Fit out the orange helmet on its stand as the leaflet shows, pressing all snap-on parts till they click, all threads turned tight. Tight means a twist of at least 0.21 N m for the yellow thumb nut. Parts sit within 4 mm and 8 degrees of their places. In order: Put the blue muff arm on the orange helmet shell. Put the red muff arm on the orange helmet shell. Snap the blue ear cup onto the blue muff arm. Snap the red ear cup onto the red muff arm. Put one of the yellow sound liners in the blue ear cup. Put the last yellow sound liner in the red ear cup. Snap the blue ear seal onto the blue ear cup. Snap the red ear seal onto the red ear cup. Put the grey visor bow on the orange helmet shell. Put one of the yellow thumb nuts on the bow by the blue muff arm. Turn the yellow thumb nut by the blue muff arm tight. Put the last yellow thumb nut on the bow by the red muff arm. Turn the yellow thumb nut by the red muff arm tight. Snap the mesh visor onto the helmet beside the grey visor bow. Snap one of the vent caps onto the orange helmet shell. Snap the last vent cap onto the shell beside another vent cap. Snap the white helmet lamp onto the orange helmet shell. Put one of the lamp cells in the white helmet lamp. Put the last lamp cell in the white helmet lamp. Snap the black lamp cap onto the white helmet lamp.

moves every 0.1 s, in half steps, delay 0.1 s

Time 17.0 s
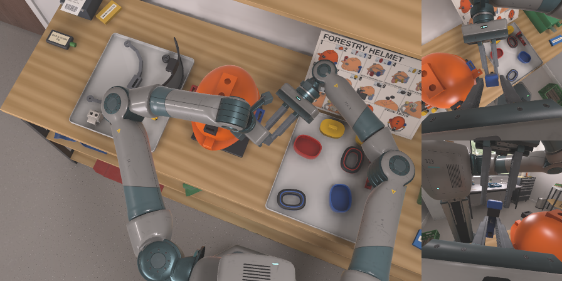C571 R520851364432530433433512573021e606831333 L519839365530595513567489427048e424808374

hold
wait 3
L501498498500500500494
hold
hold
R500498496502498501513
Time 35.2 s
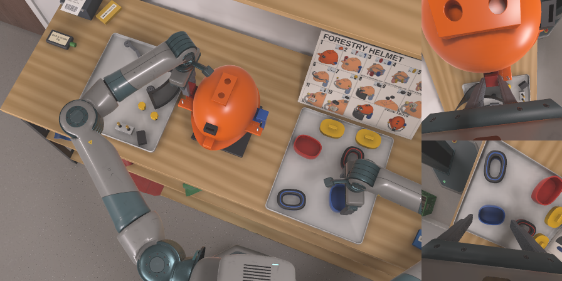C571 R587898333500600500507500600110e659829287 L462869416499600500463500407035e397802362

L499514497
L499514497
L499512497
hold
hold
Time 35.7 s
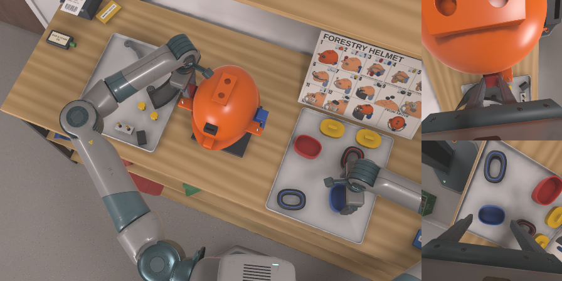C571 R588898333500600500507500600110e659829287 L462872416499600500463500407035e397804362

L498504499
hold
L498504499
hold
L499498497500500500500
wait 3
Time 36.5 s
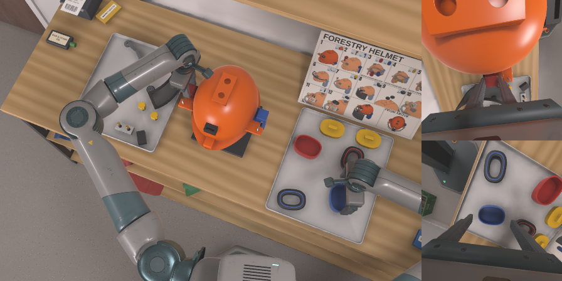C571 R587898333500600500507500600110e659829287 L462872416499600500463500407035e397804361

hold
L499498497
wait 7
R501534498 L499498497500500500511
R501568498
R499588497
R501582498500498500500
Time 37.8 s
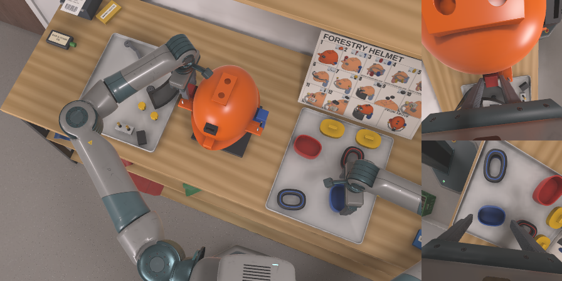C571 R587904333500600500507500600110e659834287 L462872416499600500463500407046e396804361

R501556498
R499532497
R499514497
hold
hold
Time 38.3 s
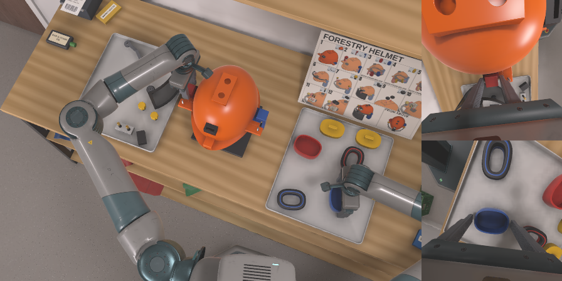C571 R587913333500600500506500600110e658838286 L462872416499600500463500407046e396804361

R501500498500500500481
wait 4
R501498498500500500494
hold
hold
L501478498
